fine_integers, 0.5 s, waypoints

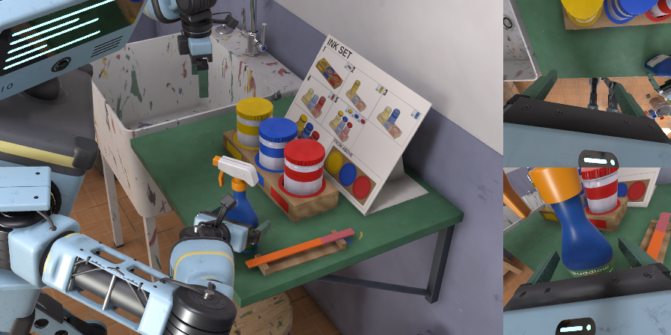R 467 -28 923, 57 74 -34, 79 -61 -1, 110. L 432 268 1112, -1 1 -100, 0 -100 -1, 105. Base. Camera 247 -1121 1854, 18 79 -58, 98 -22 0
46741,-2777,92334,-20036,-9687,-13904,11000,43165,26757,111159,-31350,-2,128,10525,0,0,0

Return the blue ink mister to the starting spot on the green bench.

43252,-9166,96334,-19870,-9683,-13922,11000,43095,26654,111228,-31333,-39,114,10525,1,61,-6
